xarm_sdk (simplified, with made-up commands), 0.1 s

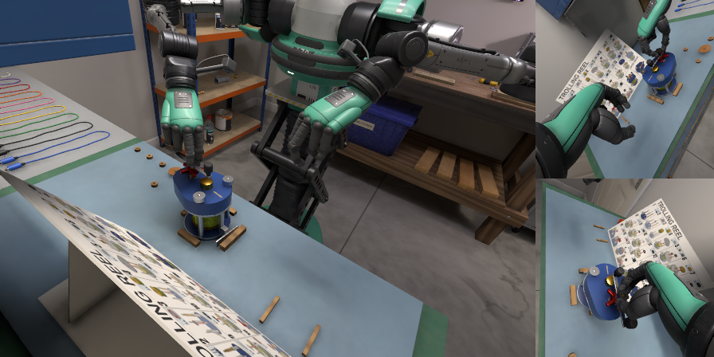R 515 -21 189, 2 2 -100, 64 77 2, 14, tips 16 33 123, 23 61 125, 6 63 126, -10 40 61, -21 40 55. L 439 210 262, 2 -2 -100, -86 51 -3, 33, tips 15 -23 124, 23 -71 126, 6 -71 125, -10 -40 66, -21 -39 60. Base. Camera 857 358 525, -70 -38 -60, -56 82 12
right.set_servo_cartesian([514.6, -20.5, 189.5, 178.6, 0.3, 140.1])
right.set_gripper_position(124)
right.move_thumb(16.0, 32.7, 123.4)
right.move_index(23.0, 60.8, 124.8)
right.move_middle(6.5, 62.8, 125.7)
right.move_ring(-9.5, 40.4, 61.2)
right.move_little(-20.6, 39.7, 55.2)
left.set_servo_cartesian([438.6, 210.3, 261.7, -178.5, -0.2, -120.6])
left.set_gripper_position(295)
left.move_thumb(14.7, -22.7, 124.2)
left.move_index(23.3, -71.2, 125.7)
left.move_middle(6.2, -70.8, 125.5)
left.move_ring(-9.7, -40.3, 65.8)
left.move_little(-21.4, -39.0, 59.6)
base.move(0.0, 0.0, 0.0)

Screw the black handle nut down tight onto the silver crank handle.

right.set_servo_cartesian([515.8, -20.6, 189.6, 178.5, 0.4, 118.0])
right.set_gripper_position(3)
right.move_thumb(15.0, 41.8, 121.4)
right.move_index(22.6, 56.4, 123.6)
right.move_middle(5.9, 53.9, 122.3)
right.move_ring(-9.6, 40.4, 59.6)
right.move_little(-20.6, 39.6, 53.4)
left.set_servo_cartesian([438.7, 209.8, 261.8, -178.5, -0.1, -120.6])
left.set_gripper_position(297)
left.move_thumb(14.9, -22.6, 124.2)
left.move_index(23.4, -71.9, 125.8)
left.move_ring(-9.7, -40.4, 65.8)
left.move_little(-20.8, -39.1, 59.2)
base.move(0.0, -0.1, 0.0)
